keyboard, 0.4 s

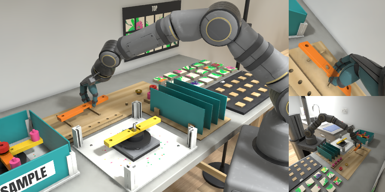R -183 420 825, 0 100 0, -76 0 65, 19, tips 13 24 104, 20 55 105, 6 55 105. Base. Camera 478, 0 43 90, 100 0 0

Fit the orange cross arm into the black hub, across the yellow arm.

> d50 r29 s54 k1 q31 j1 x15
